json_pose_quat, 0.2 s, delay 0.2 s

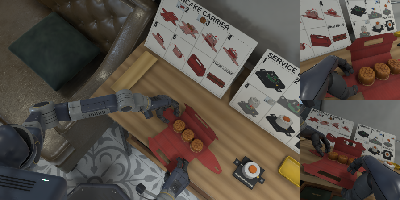R 439 -92 22, 43 40 -81, 89 -6 45, 46, tips 15 16 124, 23 77 126, 6 77 125, -10 40 66, -22 39 59. L 574 61 19, 7 -56 -83, -99 4 -11, 32, tips 16 -24 124, 24 -70 125, 7 -71 125, -10 -40 66, -22 -40 60. Base. Camera 202 -188 1291, 26 26 -93, 73 -69 1
{"right": {"position": [0.439, -0.092, 0.022], "rotation": [0.020, 0.659, 0.685, 0.309], "gripper": 0.046, "thumb": [0.015, 0.016, 0.124], "index": [0.023, 0.077, 0.126], "middle": [0.006, 0.077, 0.125], "ring": [-0.010, 0.040, 0.066], "little": [-0.022, 0.039, 0.059]}, "left": {"position": [0.574, 0.061, 0.019], "rotation": [0.171, 0.650, -0.702, 0.237], "gripper": 0.032, "thumb": [0.016, -0.024, 0.124], "index": [0.024, -0.070, 0.125], "middle": [0.007, -0.071, 0.125], "ring": [-0.010, -0.040, 0.066], "little": [-0.022, -0.040, 0.060]}, "base": [0.000, 0.000, 0.000]}

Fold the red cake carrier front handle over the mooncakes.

{"right": {"position": [0.454, -0.094, 0.059], "rotation": [-0.012, 0.672, 0.684, 0.283], "index": [0.023, 0.078, 0.125], "middle": [0.007, 0.077, 0.126], "little": [-0.021, 0.039, 0.059]}, "left": {"position": [0.574, 0.060, 0.011], "rotation": [0.170, 0.650, -0.703, 0.235], "gripper": 0.035, "thumb": [0.009, -0.020, 0.125], "index": [0.024, -0.071, 0.125], "little": [-0.021, -0.040, 0.060]}}
